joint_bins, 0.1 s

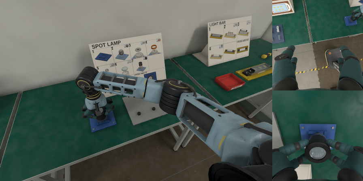R joints 67 9 -73 70 -116 94 148, 515 -11 58, 0 0 -100, 2 100 0, 36, tips 19 -26 112, 19 26 113, -19 27 113, -19 -27 113. L joints 64 137 -41 135 -52 73 -95, 301 393 321, 40 -12 -91, -23 -97 3, 112, tips 19 66 131, 19 -66 131, -19 -66 131, -19 66 131. Torso joints 681. Base. Head -23 46. Camera 126 -29 582, 64 -27 -72, -39 -92 0

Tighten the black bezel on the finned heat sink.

128 128 128 128 128 128 130 49 128 128 128 128 128 128 128 128 128 128 128 128 128 128 128 128 128 128 128 255 128 128 128 128 128 128 128 128 128 128 128 128 128 128 128 128 128 128
